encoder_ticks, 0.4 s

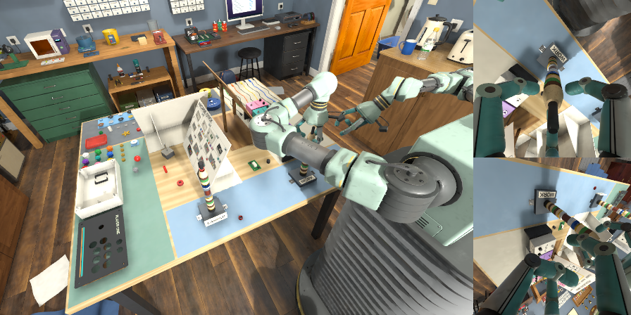R joints 82 50 -84 132 89 -63 37, 433 -67 258, 27 60 -75, 31 68 66, 50, tips 0 28 102, 31 17 147, -31 17 147. L joints 85 25 -78 106 133 -126 111, 462 77 252, 0 0 -100, -97 25 0, 44, tips 0 30 132, 26 -14 132, -26 -15 132. Torso joints 415. Base. Camera -76 629 857, 67 -26 -70, -42 -91 -5
2976,2619,1093,3555,3065,1329,2474,50,0,28,102,31,17,147,-31,17,147,3017,2330,1166,3259,3560,612,3316,44,0,30,132,26,-14,132,-26,-15,132,415,0,0,2048

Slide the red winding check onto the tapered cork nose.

2975,2620,1093,3555,3064,1329,2474,50,0,28,103,31,17,147,-31,17,147,3071,2329,1159,3250,3612,609,3320,36,0,28,132,22,-13,132,-23,-13,132,415,0,0,2048
